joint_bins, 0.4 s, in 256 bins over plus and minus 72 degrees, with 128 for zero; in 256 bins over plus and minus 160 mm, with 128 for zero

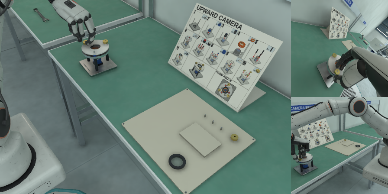R joints -51 47 63 -72 113 87, 568 402 125, 2 -7 -100, 38 -92 7, 30, tips 21 40 177, 34 91 178, 9 92 178, -14 59 88, -31 56 80. Torso joints 503. Camera 101 -566 720, 48 56 -68, 76 -66 0

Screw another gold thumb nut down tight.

127 103 170 134 68 125 56 130 132 128 128 128 128 128 127 128 128 127 130 128 128 130 128
